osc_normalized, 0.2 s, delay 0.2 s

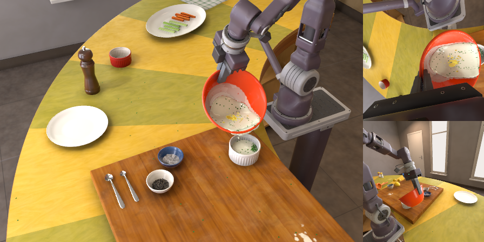R 334 -77 1139, -2 -36 -93, 0 93 -36, 4. Camera 798 703 1771, -30 -69 -66, -91 41 -1

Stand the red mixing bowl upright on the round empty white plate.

[0.000, -0.034, -0.058, 0.182, 0.001, 0.000, 0.99]
